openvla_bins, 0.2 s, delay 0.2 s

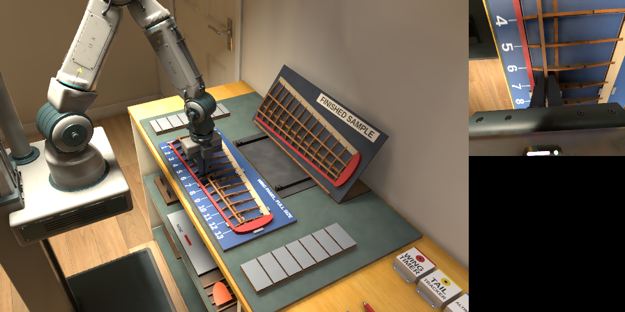R -96 42 1155, -2 78 63, 87 -29 39, 4. Base. Camera 801, 2 -79 -62

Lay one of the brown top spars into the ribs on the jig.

128 128 128 128 128 128 0 128 128 128
